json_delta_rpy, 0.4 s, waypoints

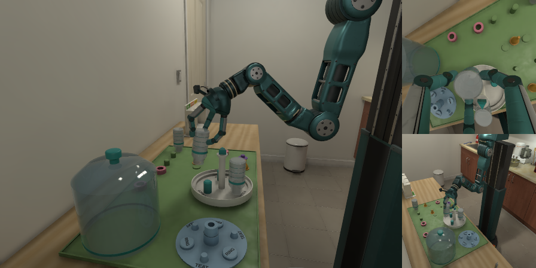R 485 56 199, 41 0 -91, -78 -52 -35, 48, tips 0 -33 152, 28 16 152, -28 16 152. Base. Camera 383 749 421, 14 -94 -30, -99 -15 -1

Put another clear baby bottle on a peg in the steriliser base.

{"arm": {"position": {"x": -24.8, "y": 37.8, "z": -35.3}, "rotation": {"roll": -2.6, "pitch": 5.7, "yaw": 3.0}, "grip": 0.22, "thumb": {"thumb_x": 0.0, "thumb_y": 6.9, "thumb_z": -2.2}, "index": {"index_x": -9.9, "index_y": -5.4, "index_z": -3.3}, "middle": {"middle_x": 10.4, "middle_y": -6.1, "middle_z": -3.7}}, "base": {"forward": 0.2, "left": 0.0, "turn_left": 0.0}}
